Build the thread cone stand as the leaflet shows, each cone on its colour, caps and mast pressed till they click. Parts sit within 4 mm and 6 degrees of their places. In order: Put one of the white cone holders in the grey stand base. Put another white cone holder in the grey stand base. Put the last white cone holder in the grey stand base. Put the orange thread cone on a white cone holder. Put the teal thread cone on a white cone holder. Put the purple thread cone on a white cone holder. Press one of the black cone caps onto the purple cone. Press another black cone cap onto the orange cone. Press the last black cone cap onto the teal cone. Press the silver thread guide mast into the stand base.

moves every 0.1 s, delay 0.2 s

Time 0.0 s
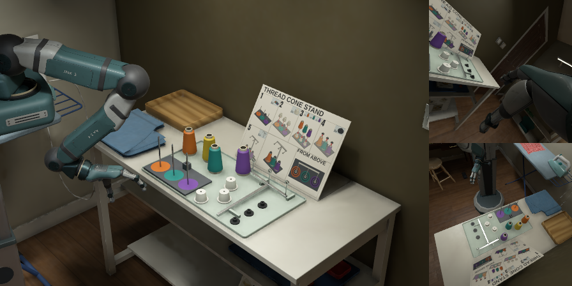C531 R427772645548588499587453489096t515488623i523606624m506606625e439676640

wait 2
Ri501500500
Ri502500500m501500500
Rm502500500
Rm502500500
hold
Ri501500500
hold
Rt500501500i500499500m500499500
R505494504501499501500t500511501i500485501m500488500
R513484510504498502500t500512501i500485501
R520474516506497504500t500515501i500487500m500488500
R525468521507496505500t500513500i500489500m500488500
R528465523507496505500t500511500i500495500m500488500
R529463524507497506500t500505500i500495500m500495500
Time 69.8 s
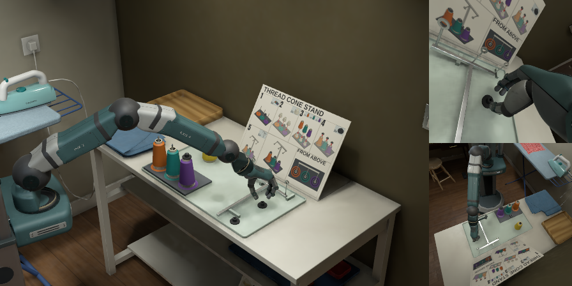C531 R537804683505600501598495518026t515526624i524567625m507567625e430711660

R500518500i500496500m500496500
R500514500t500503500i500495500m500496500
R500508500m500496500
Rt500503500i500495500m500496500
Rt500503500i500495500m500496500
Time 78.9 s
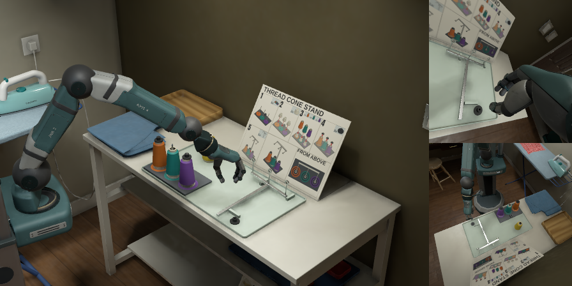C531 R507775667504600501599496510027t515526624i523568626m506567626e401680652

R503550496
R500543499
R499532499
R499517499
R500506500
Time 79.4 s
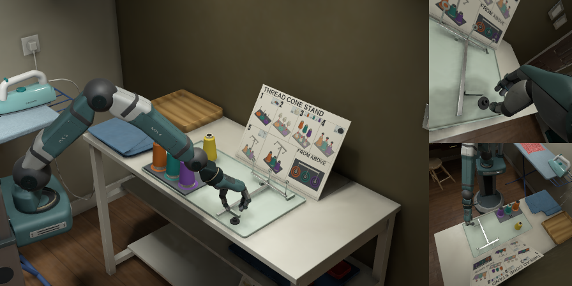C531 R512801661505600500600495507027t515526624i523568626m506567626e414691651

hold
R500500500
R500501500
R499507500
R500515500
R500517500
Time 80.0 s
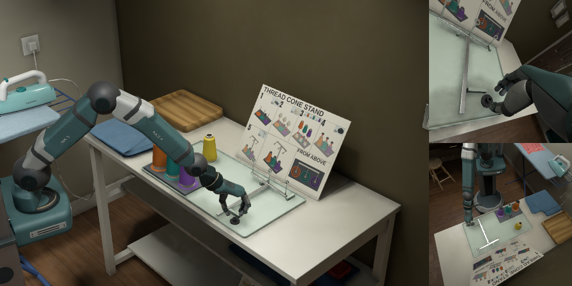C531 R512805661505600500600495507027t515526624i523568626m506567626e417693651

R500514500
R499508500
hold
R500500500
hold
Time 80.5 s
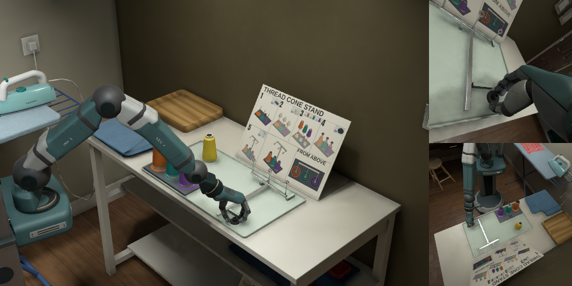C531 R511811661505600500600495507027t515526624i523568626m506567626e420696651

Rt500505500i500494500m500494500
hold
Rt500505500i500494500m500494500
Rt500504500i500494500m500494500
Rt500504500i500494500m500494500
Rt500504500i500494499m500494499
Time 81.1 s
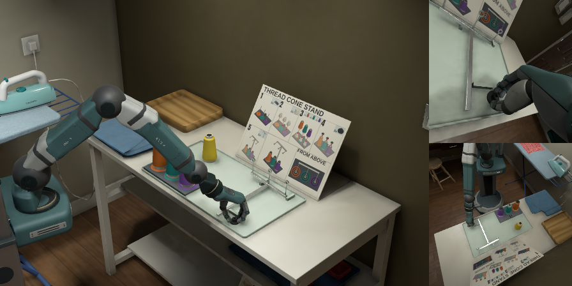C531 R511811661505600500600495507016t515531624i523561626m506561626e420696651

Rt500499500i500498499m500494499
Rm500494500
Rt501505498i500497499m500499499
Rt501511497i499495499m500499498
Rt501512497i499494499m500499498
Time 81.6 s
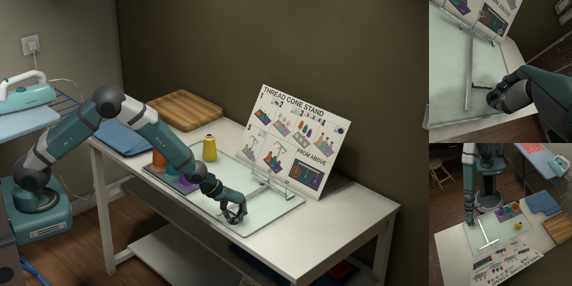C531 R512811661505600500600495507009t515531625i524558625m506552626e420696651

hold
Ri499493498
hold
hold
hold
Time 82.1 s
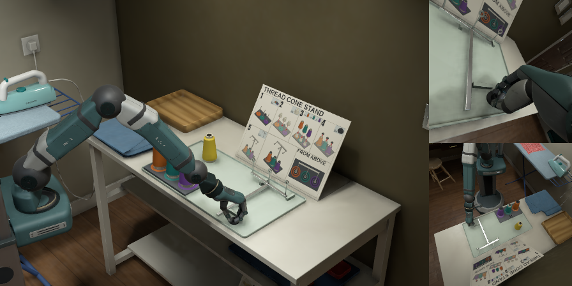C531 R511811661505600500600495507007t514533624i525558626m506552624e420696651

R500489500
R500475500
R500460500t503510498i498492497
R499452500
R497447504500499500500
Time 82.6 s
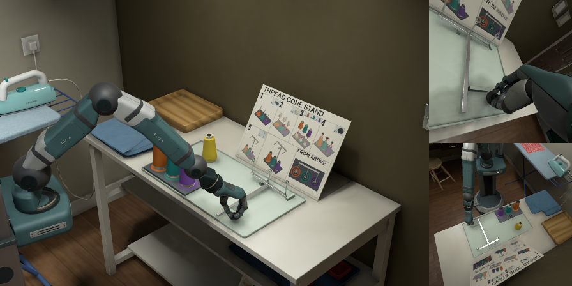C531 R511804661505600500600495507007t514534624i525558626m506552624e418694651

R493447510500498500500
R485455520500496500500
R476465530500494500500
R471478539500492500500t503511496
R468488544500491501500t503513496i497491497
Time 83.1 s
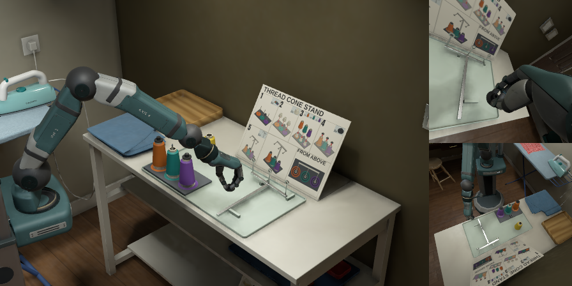C531 R507779667506600501599494511006t515533625i525557626m506552624e403682651

R466494546500490501500t503514495
R466495546500490500500
R465495546500489500500i498490496
R465496547500489501500
R465496547500489501500
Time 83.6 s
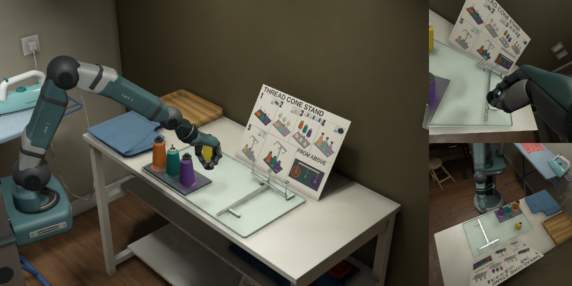C531 R490773689506600501596494528006t515534624i524558626m506552624e390675656

R465495547501489501500
R465495548501488500500
R465496548500488500500
R466497547500488500500
R467500544500489501500
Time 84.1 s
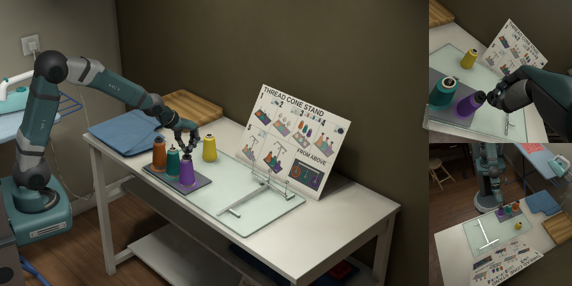C531 R472771713505600502588494548006t515534624i524558626m506552624e381672659

R473507535500491501500
R481512525501494500500
R490509513501497500500
R496503506
hold
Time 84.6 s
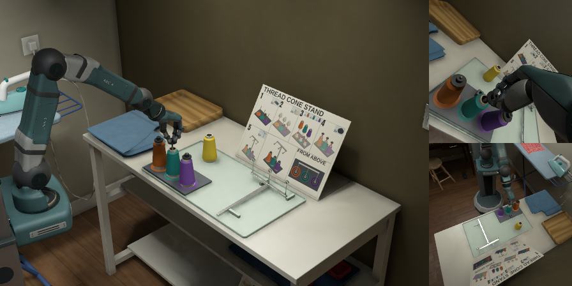C531 R459773729504600503579495561006t515534624i524558626m506552624e378672663

hold
R502501500500501501500
R503502500
R503503500m500500501
R501504500
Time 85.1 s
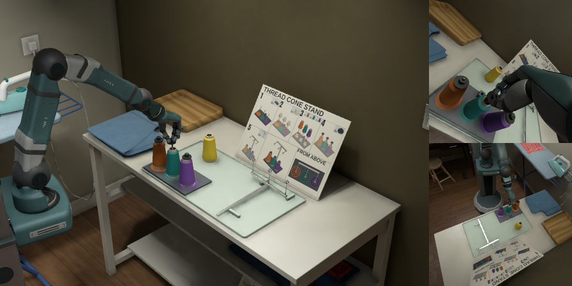C531 R458774731504600503579495561006t515534624i524558626m506552624e379672664

R500505499
R500506499
R500507500
R500509500
R500509500
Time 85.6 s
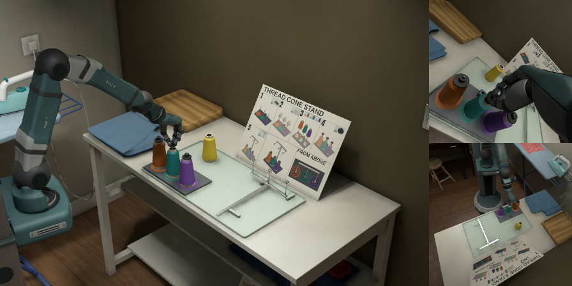C531 R459776731504600503579495561006t515534624i524558626m506552625e380673665

R500509500
R500509500
R500510500
R500512500
R500515500
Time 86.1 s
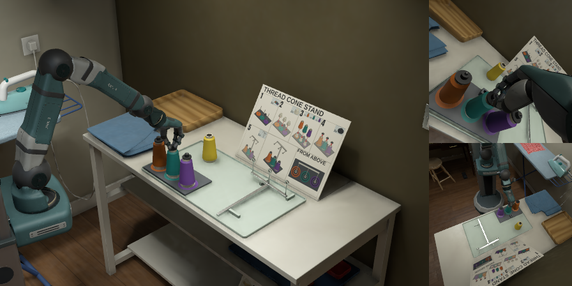C531 R459780731504600504579495561006t515534624i524558626m506552625e382674667

R500515500t502514496i499492498m500498498
hold
hold
R499508499t502513496i499495498m500500499
R499502499t502505498i499501499m500507501
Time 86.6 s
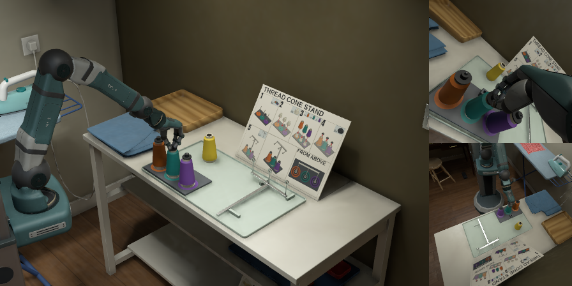C531 R459780731505600504579494560006t514532625i524557625m506551623e383674667

R499500499499500501500t501496500i500508500m500514502
R500498500t501493500i500510500m500515502
R500490500t501491500i500510500m500512501
R500482500499499500500t500495500i500505500m500505500
R500476500498497499500
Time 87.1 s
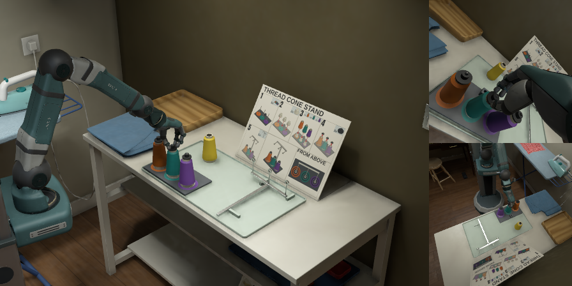C531 R459780731503600503579495560018t515530624i524563625m506563625e382674667

R500475500497495498500
R500484500
R500494500499499500500
hold
hold
